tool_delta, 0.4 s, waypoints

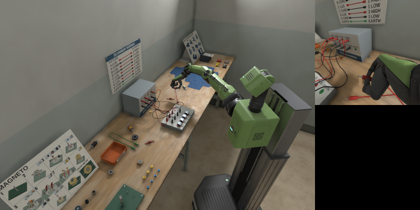R 145 961 1482, -11 82 -56, -96 6 28, 0, tips 18 35 106, 19 56 108, 6 44 63, -11 43 56. Base. Camera 1059, -1 61 79, 100 1 0

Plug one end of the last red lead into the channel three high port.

R486558454475490523499t501513493i503487492m500500500r500500500 B500500500
